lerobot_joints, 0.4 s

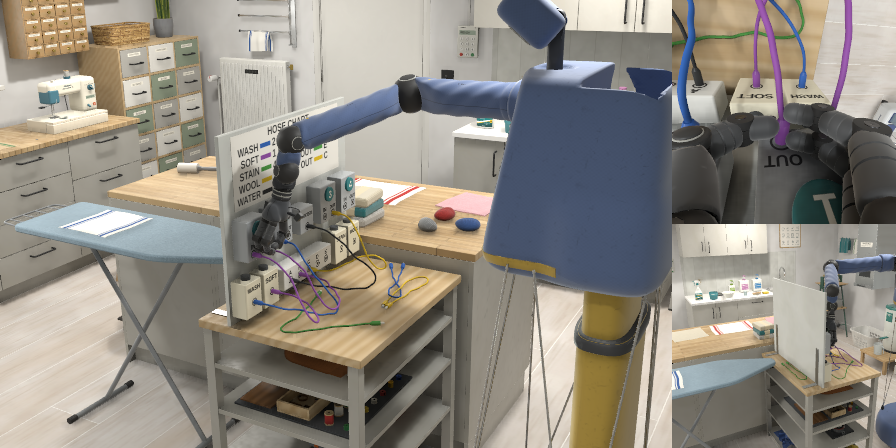R joints 89 19 -104 81 -64 -5 63, 911 13 232, 20 13 -97, 0 99 13, 4, tips 0 -16 158, 15 8 162, -15 13 160. Torso joints 894. Base. Camera -516 1993 1134, 49 -81 -32, -86 -51 -2
{"j1.pos": 89.3, "j2.pos": 18.8, "j3.pos": -103.7, "j4.pos": 80.6, "j5.pos": -63.9, "j6.pos": -5.4, "j7.pos": 62.5, "grip.pos": 3, "thumb_x.pos": 0.0, "thumb_y.pos": -16.3, "thumb_z.pos": 158.2, "index_x.pos": 15.2, "index_y.pos": 8.2, "index_z.pos": 161.8, "middle_x.pos": -15.2, "middle_y.pos": 12.9, "middle_z.pos": 160.3, "t1.pos": 894.5, "forward.pos": 0.0, "left.pos": 0.0, "turn_left.pos": 0.0}

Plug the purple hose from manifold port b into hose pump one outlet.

{"j1.pos": 89.2, "j2.pos": 18.0, "j3.pos": -103.8, "j4.pos": 78.4, "j5.pos": -63.8, "j6.pos": -4.5, "j7.pos": 61.3, "grip.pos": 0, "thumb_x.pos": 0.0, "thumb_y.pos": -3.9, "thumb_z.pos": 151.7, "index_x.pos": 15.2, "index_y.pos": -4.2, "index_z.pos": 154.4, "middle_x.pos": -15.2, "middle_y.pos": 2.4, "middle_z.pos": 154.7, "t1.pos": 894.5, "forward.pos": 0.1, "left.pos": 0.0, "turn_left.pos": 0.0}
